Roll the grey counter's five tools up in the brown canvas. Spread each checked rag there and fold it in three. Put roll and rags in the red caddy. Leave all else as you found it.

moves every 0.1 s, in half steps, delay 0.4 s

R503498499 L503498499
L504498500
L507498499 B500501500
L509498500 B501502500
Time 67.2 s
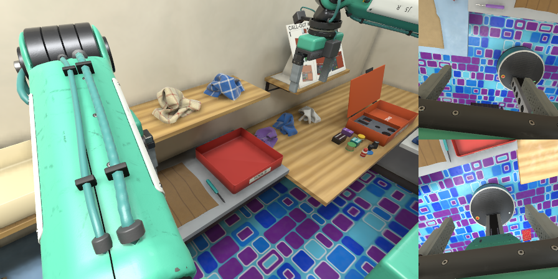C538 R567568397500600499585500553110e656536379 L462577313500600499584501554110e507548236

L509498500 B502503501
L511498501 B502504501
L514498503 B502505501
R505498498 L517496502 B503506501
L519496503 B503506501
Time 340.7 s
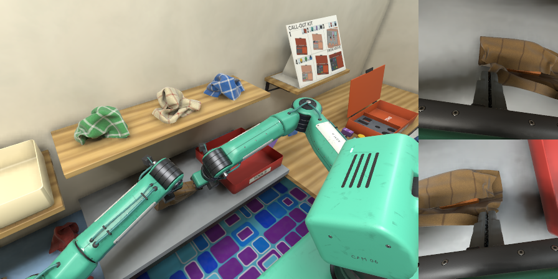C538 R491672400474589538583500555002e584608425 L457664381474588539583500555002e413639291

R492502516509500505500 L487504520511500508500
R493504514509500505500 L487506520510500507500
R493504514509500505500 L487506520510500507500
R493504514509500505500 L488508519511500506500
R493504512507500504500e496502500 L488510519507500504500
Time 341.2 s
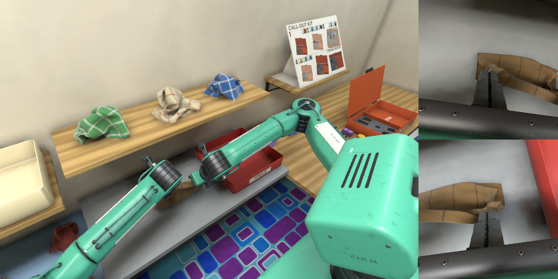C538 R488673405470584545583500555002e584609425 L452665388469582548583500555002e414641290

R495506513504502505500e496500498 L489510517504500505500
R494506515504502505500e497504501 L491510518504500505500e502504505
R493506514504500502500 L489512517e501500503
R493508512 L489510517504500502500e503504504
R494510511502500501500 L490514515504500502500
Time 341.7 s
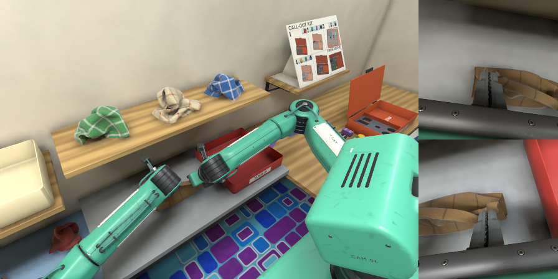C538 R486674409466579551583500555002e583610425 L449667394465576554583500555002e414643290

R494508511504500502500 L491516513
R496508512 L493516512
R496508512 L494518511498500499500
R494510511498500499500 L494518511
R494510511 L494518511496500498500
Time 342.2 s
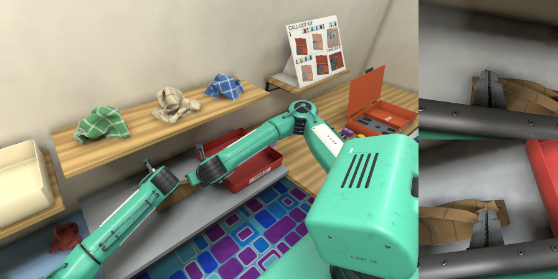C538 R483677412465577553584501555002e583611425 L446671398463574556584500555002e414644291

R494510511497500496500 L494520508
R495510509496500495500 L494520506496500498500
R496510507495500497500 L494522506493500496500
R497510505495500497500 L497522505492500494500
R499510506495500497500 L499522506492498494500
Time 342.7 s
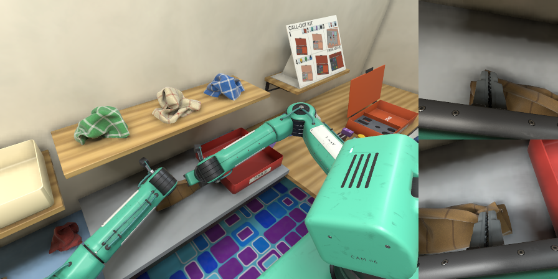C538 R481680416465578553584500555002e582614425 L443677402464576555584500555002e416647293

R500506504495500497500 L500518504491500495500
R501504503497500496500 L499514502493500496500
R500502500499500497500 L500508500
R501500498498500499500 L499504497498500499500
hold
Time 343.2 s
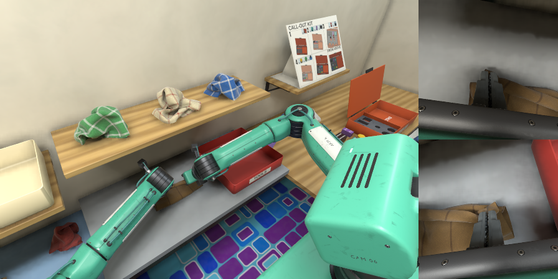C538 R480684418468581548584501555002e581615425 L442684404468581549583499555002e417649295

L501498498
hold
hold
hold
hold
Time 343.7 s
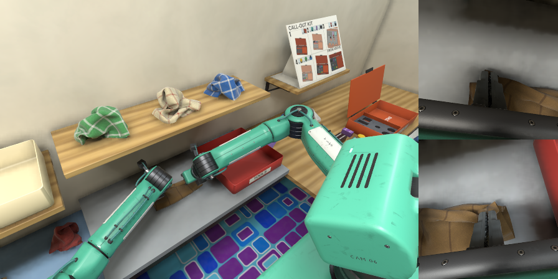C538 R479684418469583547583501555002e581615425 L442686404470583547583499555002e417649295

R503498499500500500519
hold
hold
hold
hold
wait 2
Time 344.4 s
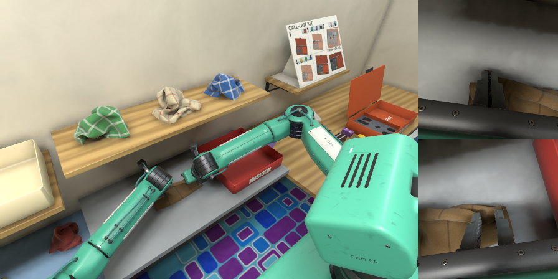C538 R480684419469583547583501555021e581615425 L442686404469583547583500555002e417649295

R500496500
R500494500499500497500
R503492499497500496500
R503490499495500497500
R501488503493500496500
R500488504492500494500
R499490506494500494500
R498492508493500496500
R497492510495500497500
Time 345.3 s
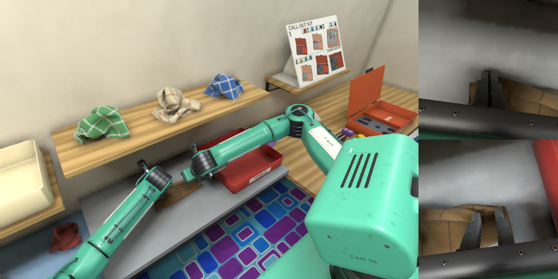C538 R480683419470584545583500555021e581615425 L442686404469583547583500555002e418649295

R498494508496500498500
R499496506
R501496503498500499500
hold
hold
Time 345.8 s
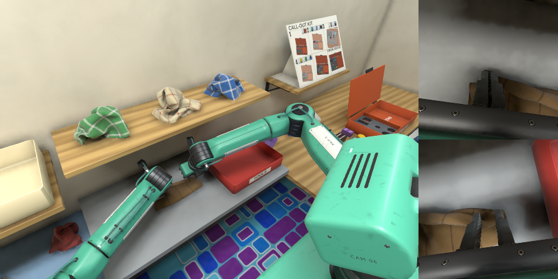C538 R479681421474588539583500555021e580613425 L442686404469583547583500555002e418649295

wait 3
R501498498500500500508 L501498498500500500518
R501498498500502500500
R503498495499504502500
R506498492500506504500 L501496498
R509498491500510504500 L501490498
R507496490498512504500 L502486496502500501500
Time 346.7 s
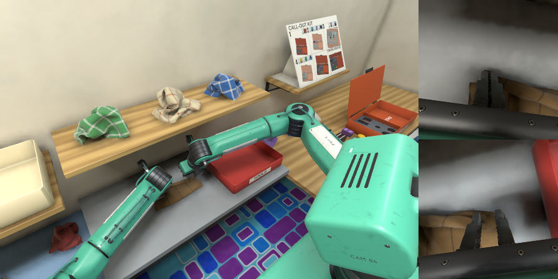C538 R478680422475589538584500555021e580613424 L442686404469583547583500555002e417649295

R508496489497512505500 L502480492503502504500e495484497
R508498489497512505520 L499474488503506504540e491482491
R508498489496514507500 L501474480501512503500
R507498486496516507500 L502482471499518502500
R505498487494520506500 L500486466496522503500
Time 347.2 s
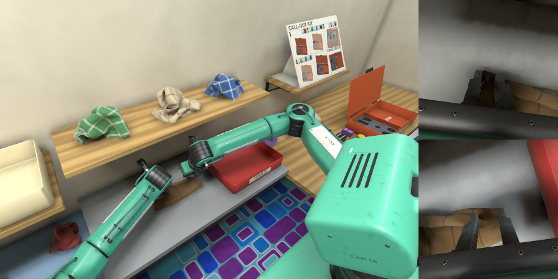C538 R480680420475589539587503549029e581614425 L442685404469583547583499555020e417649295

R503498486492522507500 L501488464495524502500
R503498486491524509500 L501490464495526502500
R502498488491524509500 L502490462495526502500
R500498487491524509500 L502490462496526500500
R502500488492526507500 L502492462496526500500
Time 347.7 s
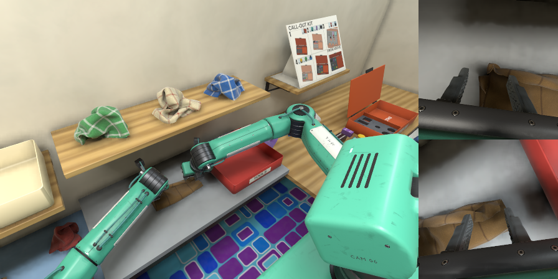C538 R481680417476589539593510535049e581615425 L442680398473582551590502544060e413645288

R503500486492524507500 L502492462495526502500
R501498485491524509500 L501494464497528501525
R502498488491526509500 L502496471498528499500
R502498488489526508500 L501500478499528497500e494494468
R500500487489524508500 L499504486502528496500e496494473
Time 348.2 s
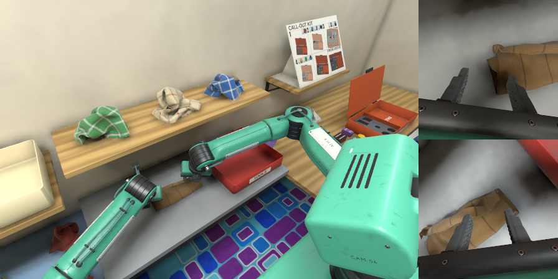C538 R481680414478590537598519510049e580617425 L442677388486584552598505520060e410643276

R500500487491524509505 L497508492503528495500
R498500487492524507500 L498508495503530495500
R494500490492526507500 L499508493504530493500
R491502491492526507500 L497510492504530493500
R489502490491524504500 L499510493504530493500
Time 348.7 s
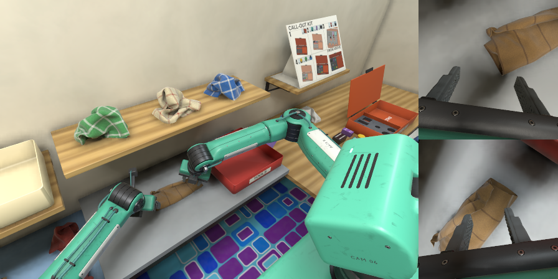C538 R481680410480592533595527482049e578620424 L441678380502585553599504490085e408641264

R487502491491526504500 L498508495503530495500
R487502491490528506500 L498510495503528495500
R487502491492526507500 L498510495506530494500
R487502491493524505500 L498510495506532494505
R487502491491524504500 L497510501505530496500
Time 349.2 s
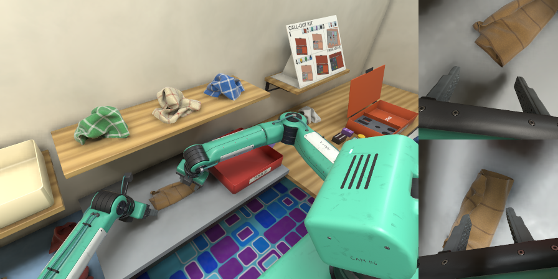C538 R479681407482594530587529460054e575622424 L440681379521583552593498464085e408643260

R489504490491526504500 L497508510506528497500
R489504492493526505500 L497508514508528497500e505510530
R489502492493522505500 L496506516507528499500
R490500493493518505500 L494504515507524499500
R494500494495516504500 L498504512506518501500
